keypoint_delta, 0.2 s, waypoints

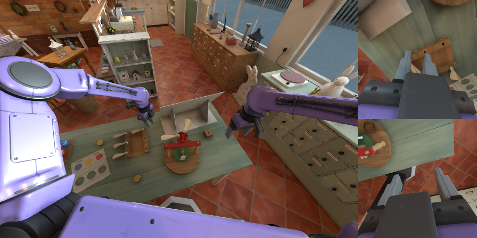R 259 461 284, 0 100 0, 98 0 19, 70. L -175 576 429, 5 100 -2, -35 0 -94, 27. Base. Camera 1530, 0 78 62, 100 0 0

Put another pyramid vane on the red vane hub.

R500500500500500500500500500 L427571540530499507477499511 B500500500
